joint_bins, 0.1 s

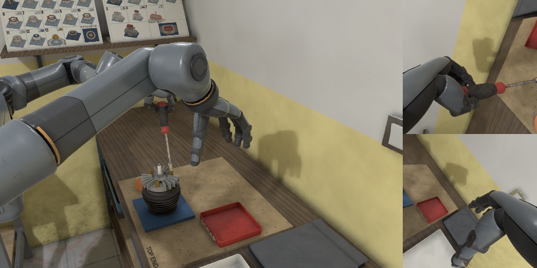R joints 69 111 -45 119 112 -65 13, 515 -335 417, 0 1 -100, 94 35 0, 96, tips 17 -13 122, 29 106 123, 6 107 125, -18 107 121. L joints 82 55 -64 127 45 -102 53, 551 80 359, 27 47 -84, -94 33 -11, 20, tips 16 -27 123, 25 -66 125, 6 -62 125, -14 -43 56. Torso joints 722. Base. Camera 223 -862 738, 40 81 -43, 89 -45 -2

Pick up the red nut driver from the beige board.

128 128 128 128 128 128 128 255 128 128 128 128 128 128 128 128 128 128 128 128 128 127 128 127 128 128 128 14 128 128 128 128 128 128 128 128 128 128 128 128 128 128 128 128
